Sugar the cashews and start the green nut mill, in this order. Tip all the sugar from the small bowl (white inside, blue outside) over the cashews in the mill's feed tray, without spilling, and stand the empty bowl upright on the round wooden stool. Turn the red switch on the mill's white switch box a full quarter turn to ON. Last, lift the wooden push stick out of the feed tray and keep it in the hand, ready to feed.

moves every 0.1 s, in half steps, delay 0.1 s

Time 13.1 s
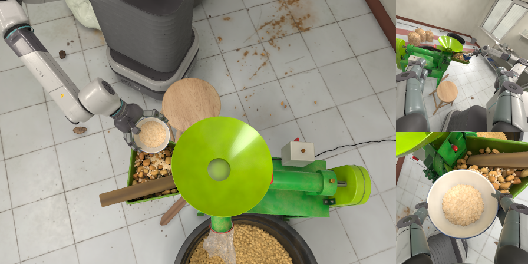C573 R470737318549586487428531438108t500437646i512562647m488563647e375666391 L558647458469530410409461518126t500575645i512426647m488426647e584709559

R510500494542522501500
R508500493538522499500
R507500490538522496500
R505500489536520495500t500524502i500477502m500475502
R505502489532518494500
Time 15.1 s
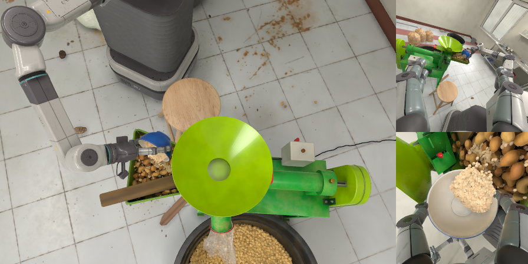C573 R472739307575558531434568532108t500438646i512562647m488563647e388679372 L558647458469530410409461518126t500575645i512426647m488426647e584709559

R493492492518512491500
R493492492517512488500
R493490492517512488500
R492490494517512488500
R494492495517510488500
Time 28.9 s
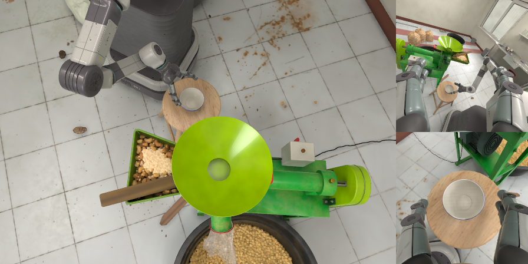C573 R500813392560571464445504417125t500428646i512570647m488570647e417714355 L558647458469530410409461518126t500575645i512426647m488426647e584709559

R605482463511530492500t500511500i500488500m500489500e558524491
R612486459512530493500t500508500i500496500m500496500e571526492
R614486458512530493500t500501500i500497500m500496500
R616488459512530493500
R613486460511530492500t500499500
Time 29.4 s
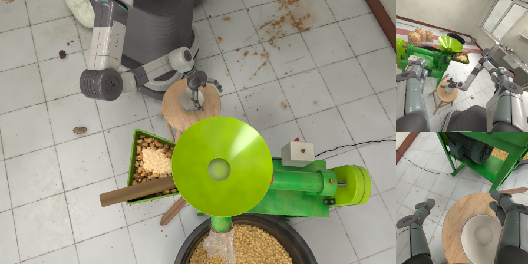C573 R529810379554572456425517436105t500438646i512560647m488560647e433721354 L558647458469530410409461518126t500575645i512426647m488426647e584709559

R617484457509530491500t500502500
R614488458511530492500t500504500i500496500m500497500
R616488459509530491500t500501500i500499500m500499500e589520515
R616486459510530489500t500503500i500497500m500498500e592520521
R613486460510530489500t500500499i500501500m500501500e590520526
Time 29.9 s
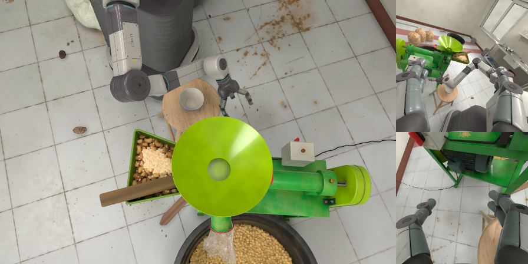C573 R561807367547572448413529461100t500441646i512557647m488558647e455727356 L558647458469530410409461518126t500575645i512426647m488426647e584709559

R614488458508530488500e591520533
R614486458508530488500
R613486460508530488500t500499500
R612486459506528487500
R601488463505526489500
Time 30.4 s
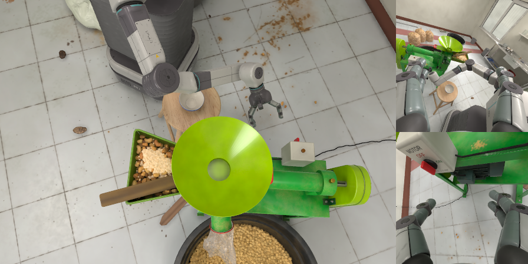C573 R591805354539571442409541489101t500440645i512558647m488559647e480731367 L558647458469530410409461518126t500575645i512426647m488426647e584709559

R582490469504522491500
R557490479502516492500
R533492487501508494500
R514496494
R504496497
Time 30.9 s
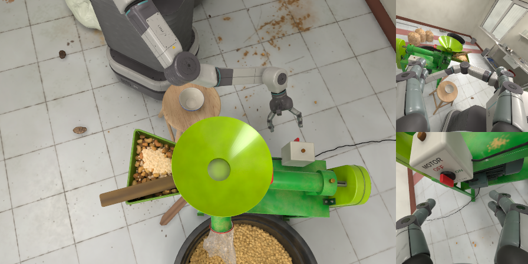C573 R605804348536571439411546502101t500440645i512558647m488559647e493733376 L558647458469530410409461518126t500575645i512426647m488426647e584709559

hold
hold
hold
R497498501500502500500
R498500495
R501504485
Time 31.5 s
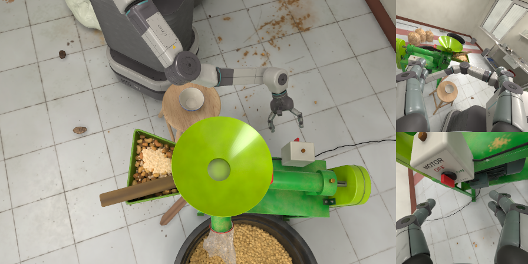C573 R605804348535571439411546502101t500440645i512558647m488559647e493733376 L558647458469530410409461518126t500575645i512426647m488426647e584709559

R502510472
R506516461
R508516457
R506514461
R501510471
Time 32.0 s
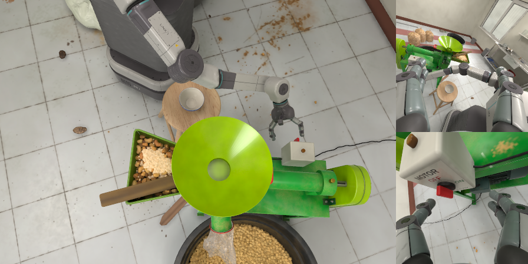C573 R607809338535571439411546502101t500440645i512558647m488559647e496734380 L558647458469530410409461518126t500575645i512426647m488426647e584709559

R497506479498500499500
R491500487
R483496494
R479492498
R476492499t500502500
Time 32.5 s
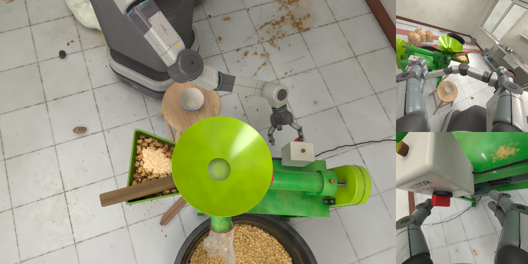C573 R605809335535570438411546502104t500437645i512558647m488559647e494734378 L558647458469530410409461518126t500575645i512426647m488426647e584709559

R473492500
R473496500t500506501
R476500499t500506501
R478506500t500507502
R479508501
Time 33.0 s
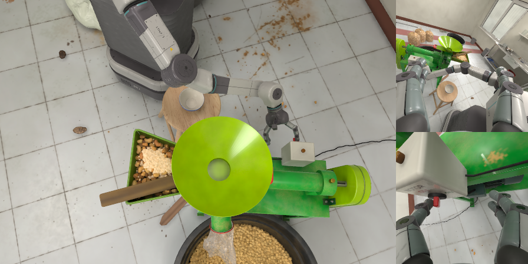C573 R600809335535570438411546502103t500438645i512558647m488559647e489734374 L558647458469530410409461518126t500575645i512426647m488426647e584709559

R484508501t500507501
R489506499t500507501
R496500500
hold
Rt500504500
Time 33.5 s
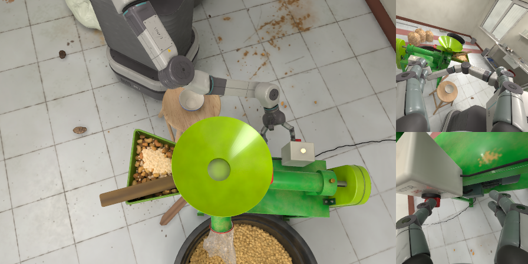C573 R598811335536570438411546502100t500441646i512558647m488559647e487735373 L558647458469530410409461518126t500575645i512426647m488426647e584709559

hold
hold
hold
Rt500503501
hold
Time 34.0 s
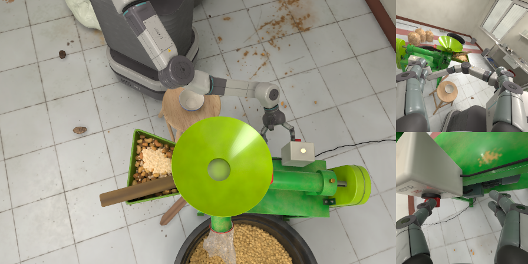C573 R598811335536570438411546502100t500442645i512558647m488559647e487735373 L558647458469530410409461518126t500575645i512426647m488426647e584709559

hold
R497498501t500502500
hold
hold
hold
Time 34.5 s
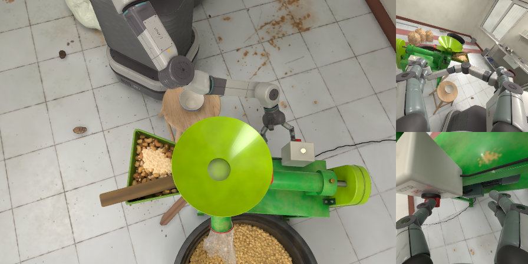C573 R598811335535570438411546502100t500441645i512558647m488559647e487735373 L558647458469530410409461518126t500575645i512426647m488426647e584709559

hold
hold
hold
hold
Rt500502501
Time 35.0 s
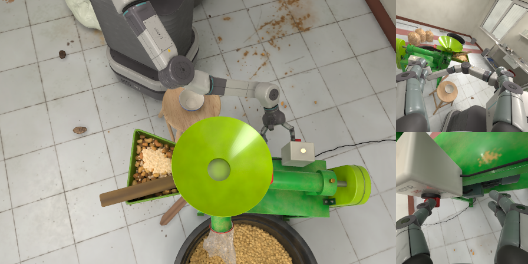C573 R598811335535570438411546502100t500441645i512558647m488559647e487735373 L558647458469530410409461518126t500575645i512426647m488426647e584709559

hold
hold
hold
hold
Rt500501500
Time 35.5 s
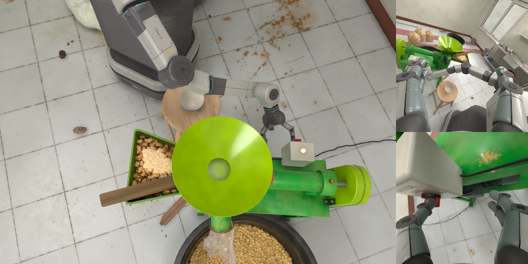C573 R598811335535570438411546502100t500441646i512558647m488559647e487735373 L558647458469530410409461518126t500575645i512426647m488426647e584709559

hold
hold
hold
hold
hold
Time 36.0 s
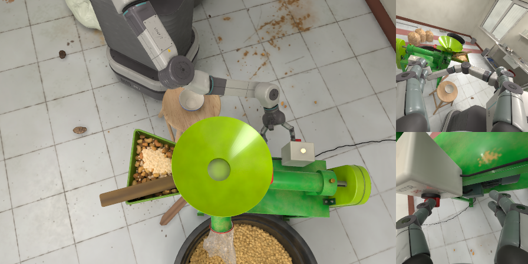C573 R598811335535570438411546502101t500441646i512558647m488559647e487735373 L558647458469530410409461518126t500575645i512426647m488426647e584709559

hold
hold
R499494502
R497488505t500501500
R496480513
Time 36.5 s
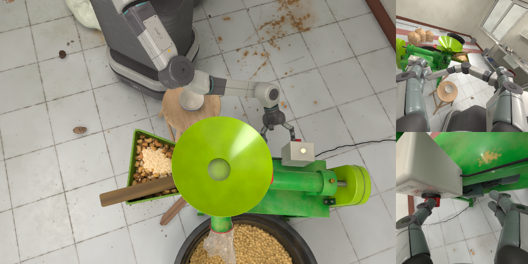C573 R598810336535570438411546502100t500441646i512558647m488559647e487735373 L558647458469530410409461518126t500575645i512426647m488426647e584709559

R493470523
R490464538t500499500e498486490
R485460548501500498500
R472456553503496495500
R456450550504492491500t500503500i500498500m500499500
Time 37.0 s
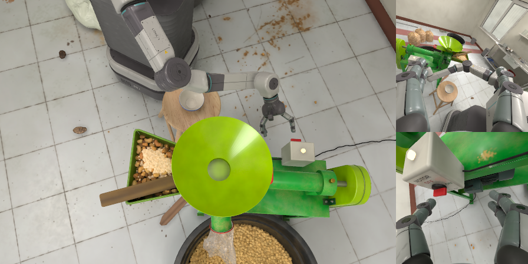C573 R595801346537570439412548501101t500441646i512558647m488559647e482731368 L558647458469530410409461518126t500575645i512426647m488426647e584709559

R430442543509488487500t500508500i500492500m500493500
R412436539511484481500t500512500i500488500m500489500
R396430529513480478500i500488500m500489500
R389426526515478474500t500506500i500488500m500489500
R388426519515478474500t500504500i500488500m500489500
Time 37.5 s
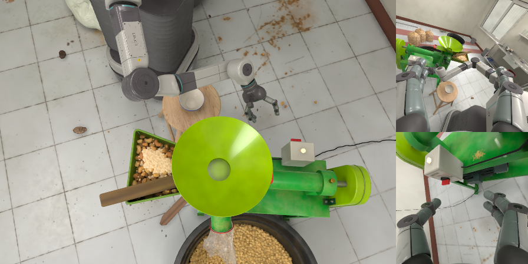C573 R573785356558567453423563494077t500452646i512545647m488547647e450723354 L558647458469530410409461518126t500575645i512426647m488426647e584709559

R388426514515478474500t500504500i500488500m500489500
R386424506514480476500t500506500i500490500m500489500
R386426502515480478500t500508500i500495500m500495500
R387424494515482478500t500509500i500496500m500495500
R393430487515484478500t500500499i500499500m500498500
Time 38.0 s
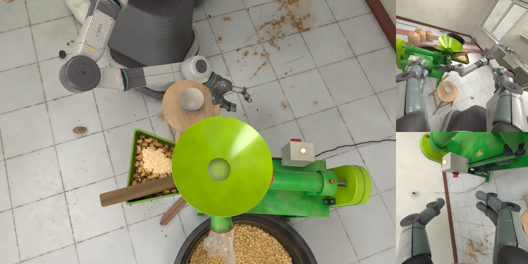C573 R543765359578556472440579491056t500461646i512532647m488535647e410699356 L558647458469530410409461518126t500575645i512426647m488426647e584709559

R407442485512486484500t500506499i500493499m500492499e394420553
R421452484510488489500t500502500i500499500m500497500
R433456483510490489500t500505500
R427460475509492491500t500501500
R423458471508494493500t500507499i500495499m500495499
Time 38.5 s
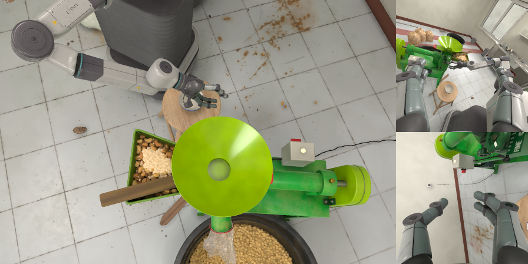C573 R523752355586548485451587493048t500465645i512530647m488530647e385687373 L558647458469530410410461518126t500575645i512426647m488426647e584709559

R420456467508494493500t500503500i500501500m500500499
R415452460511494492500i500501500m500501500
R405448449511496492500
R397446438510498494500
R399450433509502495500
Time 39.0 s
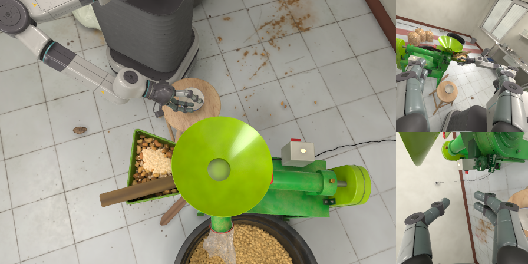C573 R498739344590543491457590499045t500468645i512530646m488530647e366696398 L558647458469530410409461518126t500575645i512426647m488426647e584709559

R402458427507506499500
R403462421505508503500
R403468417504512506500
R405476413503518508500
R407484412501522512500
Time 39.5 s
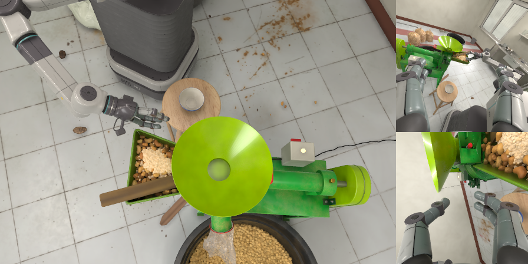C573 R472731323587546485455589508045t500468645i512530646m488531647e363692406 L558647458469530410409461518126t500575645i512426647m488426647e584709559

R408492410499526515500
R410502411497532519500
R412512412494536522500
R413522415490542524500
R415532418489546528500
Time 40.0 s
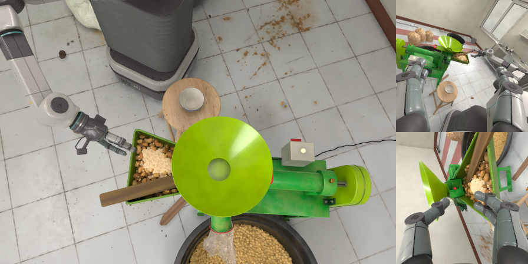C573 R447734299570559460444580521045t500468645i512530646m488531647e364681406 L558647458469530410409461518126t500575645i512426647m488426647e584709559

R425538430489546528500
R435540441489542528500
R451534458489534522500
R468522475490524515500
R485510490
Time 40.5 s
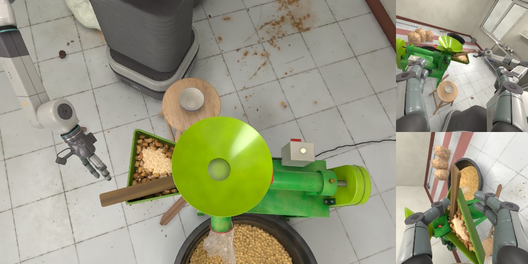C573 R431743284539566436437570534045t500468645i512530646m488531647e370666400 L558647458469530410409461518126t500575645i512426647m488426647e584709559

R494502499498504504500
hold
hold
hold
hold
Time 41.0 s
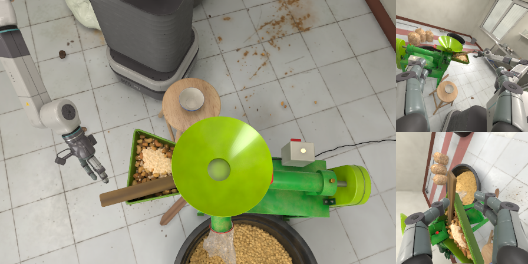C573 R430744284537566435437569535045t500468645i512530647m488531647e371665399 L558647458469530410409461518126t500575645i512426647m488426647e584709559

hold
hold
hold
hold
hold
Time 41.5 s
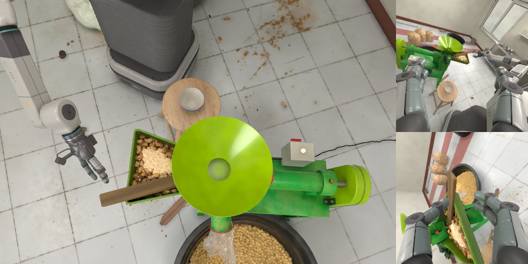C573 R430744284537566435437569535045t500468645i512530647m488531647e371665399 L558647458469530410409461518126t500575645i512426647m488426647e584709559

hold
hold
hold
hold
hold
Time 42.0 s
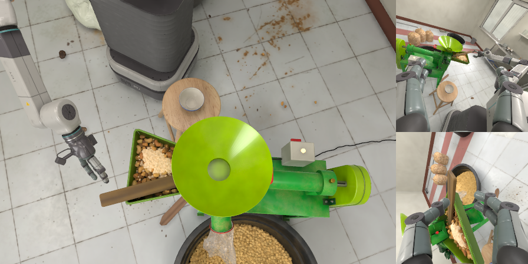C573 R430744284537567435437569535045t500468645i512530647m488531647e371665399 L558647458469530410409461518126t500575645i512426647m488426647e584709559

hold
hold
hold
hold
hold
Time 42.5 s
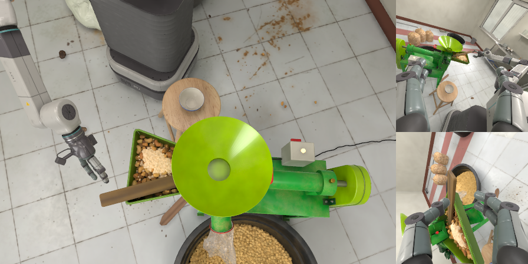C573 R430744284537567435437569535045t500468645i512530647m488531647e371665399 L558647458469530410409461518126t500575645i512426647m488426647e584709559

hold
hold
hold
hold
hold
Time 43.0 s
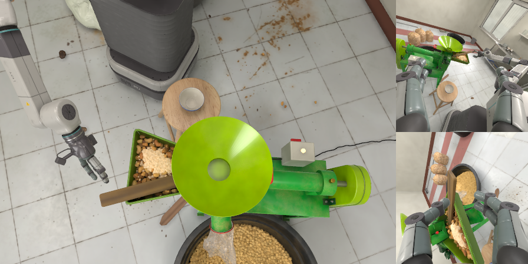C573 R430744284537567435437569535045t500468645i512530646m488531647e371665399 L558647458469530410409461518126t500575645i512426647m488426647e584709559

hold
hold
hold
hold
hold
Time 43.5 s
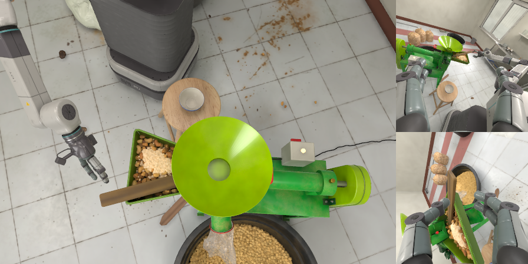C573 R430744284537567435437569535045t500468645i512530647m488531647e371665399 L558647458469530410409461518126t500575645i512426647m488426647e584709559

R503498495
R505502485
R511506472502498501500
R517510461502496501500
R519512461503496499500
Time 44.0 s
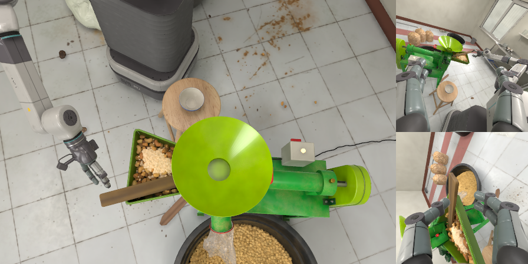C573 R433746278538567436436569535045t500468645i512530646m488531647e373667393 L558647458469530410409461518126t500575645i512426647m488426647e584709559

R519510465501496498500
R521506470
R520504478
R513502486
R511500492
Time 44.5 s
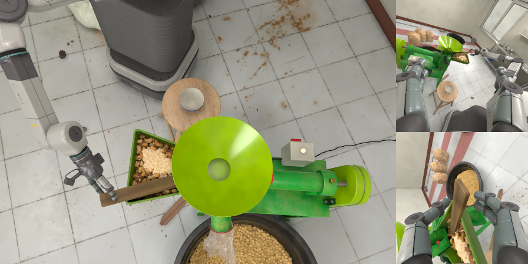C573 R438749270540567438436569534045t500468645i512530646m488531647e377672386 L558647458469530410409461518126t500575645i512426647m488426647e584709559

hold
hold
hold
Rt500505500i500495500m500495500
hold
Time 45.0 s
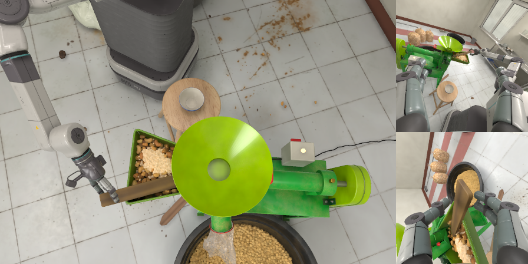C573 R438749269539567437436569534044t500469645i512530647m488530647e378672385 L558647458469530410409461518126t500575645i512426647m488426647e584709559

Ri500495500m500495500
Rt500504500i500495500m500495500
R499496502t500504500i500495500m500495500
Rt500504500i500495500m500495500
Rt500504500i500495500m500495500
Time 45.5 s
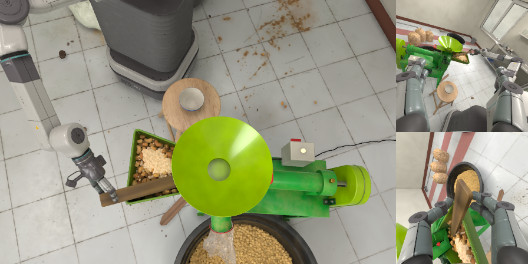C573 R438749269539567437436569534029t500476645i512522646m488522647e378672385 L558647458469530410409461518126t500575645i512426647m488426647e584709559

Rt500504500i500495500m500495500
Rt500504500i500495500m500495500
Rt500504500i500495500m500494500
Rt500504500i500495500m500494500
Rt500504500i500495500m500494500
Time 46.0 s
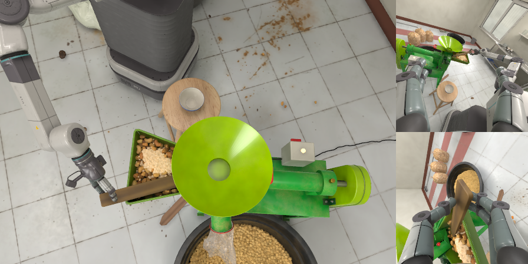C573 R438749269539567437436569534016t500482645i512515647m488515647e378672385 L558647458469530410409461518126t500575645i512426647m488426647e584709559

Rt500504500i500495500m500494500
Rt500504500i500495500m500494500
Rt500504500i500495500m500494499
Rt500501500i500499500m500498499
Rt500509496i500493497m500493496
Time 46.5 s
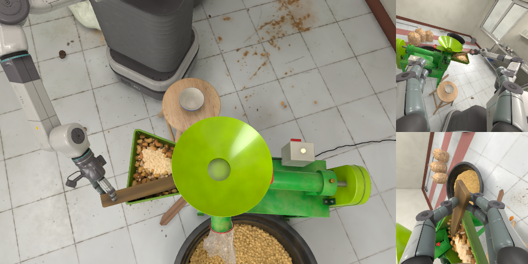C573 R438749269539567437436569534008t500485646i512510647m488509647e378672385 L558647458469530410409461518126t500575645i512426647m488426647e584709559

Rt500518491i500487493m500486493
Rt500524487i500482491m500482491
Rt500522488
Rt500522489
Rm500483492
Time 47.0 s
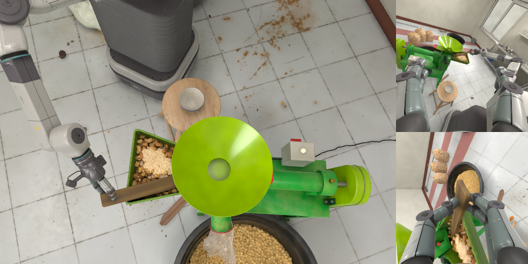C573 R438749269540567437436569534004t500487644i512509646m488508646e377672385 L558647458469530410409461518126t500575645i512426647m488426647e584709559

hold
hold
hold
R496492503
R495488502
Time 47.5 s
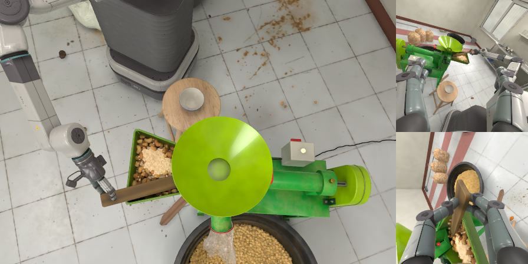C573 R438749269540567437436569534004t500487644i512509646m488508646e377672385 L558647458469530410409461518126t500575645i512426647m488426647e584709559

R492478503498498499500
R492470503496498498500
R489462504495496497500
R487458503495496497500
R485456504495496497500
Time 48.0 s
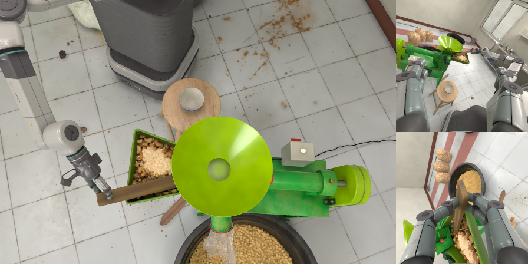C573 R436742270542565436436571530004t500488644i512509646m488508646e375672389 L558647458469530410409461518126t500575645i512426647m488426647e584709559

R483452503493496496500
R480448504492494494500
R479440503490492493500
R474432503487490491500
R471426504483488489500
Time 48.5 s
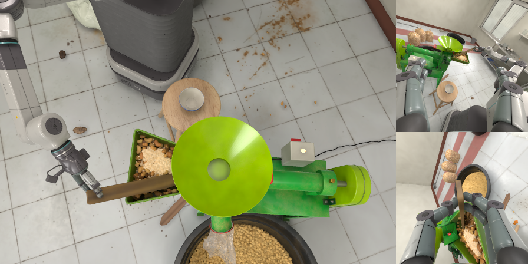C573 R431728270549557434438576520003t500487645i512507645m488508646e369677396 L558647458469530410409461518126t500575645i512426647m488426647e584709559

R471424506479486488500t500522488i500487494
R471424504476486486500
R470424503474484485500
R470426503472484484500
R476434504474486485500
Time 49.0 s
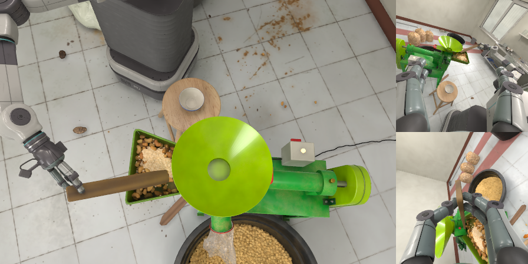C573 R424708271563536431446584494003t500487645i512507645m488508646e364694403 L558647458469530410409461518126t500575645i512426647m488426647e584709559

R479444503478488487500
R485460504485492490500
R489474504490496493500
hold
hold
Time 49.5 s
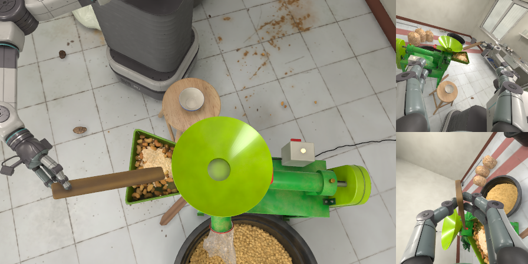C573 R420699271569522431453586480003t500487645i512507645m488508646e364703403 L558647458469530410409461518126t500575645i512426647m488426647e584709559

hold
hold
R499494502
R500494504
R500494504
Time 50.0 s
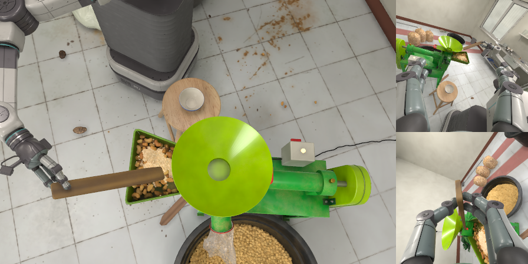C573 R421699271569522432453586480003t500487645i512507645m488508646e364703403 L558647458469530410409461518126t500575645i512426647m488426647e584709559

hold
hold
hold
hold
hold
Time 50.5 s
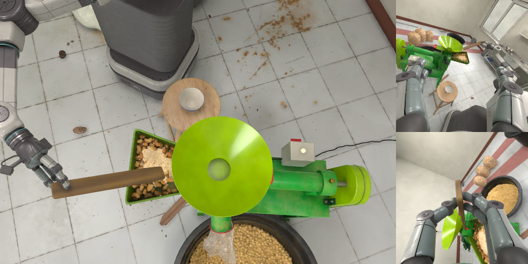C573 R421699271569522431453586480003t500487645i512507645m488508646e364702403 L558647458469530410409461518126t500575645i512426647m488426647e584709559

Rt500523487i500488495
hold
hold
hold
hold
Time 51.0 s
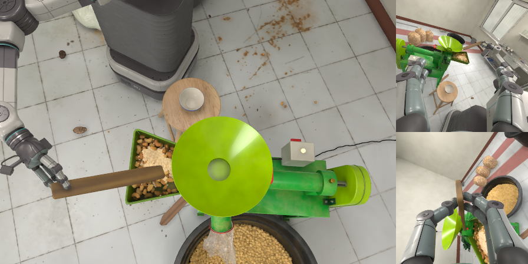C573 R421699271569522431453586480003t500487644i512507645m488508646e364702403 L558647458469530410409461518126t500575645i512426647m488426647e584709559

hold
hold
hold
hold
hold
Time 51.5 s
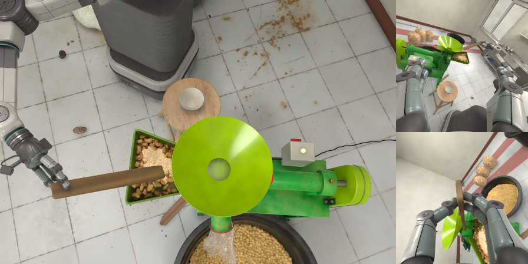C573 R421699271569522431453586480003t500487644i512507645m488508646e364702403 L558647458469530410409461518126t500575645i512426647m488426647e584709559

hold
hold
hold
hold
hold
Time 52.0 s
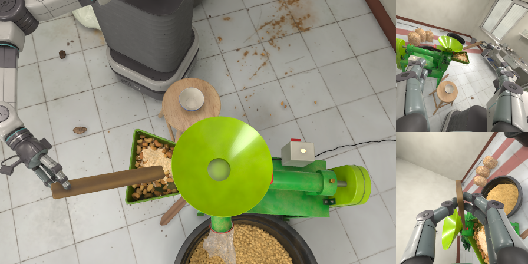C573 R421699271569522431453586480003t500487644i512507645m488508646e364702403 L558647458469530410409461518126t500575645i512426647m488426647e584709559

hold
hold
hold
hold
hold
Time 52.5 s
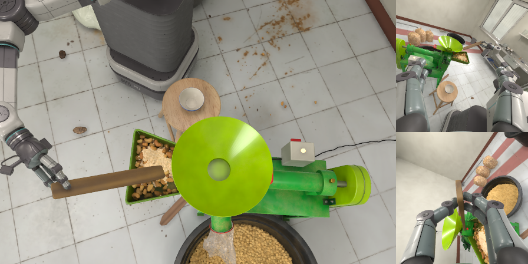C573 R421699271569522431453586480003t500487644i512507645m488508646e364702403 L558647458469530410409461518126t500575645i512426647m488426647e584709559

hold
hold
hold
hold
hold
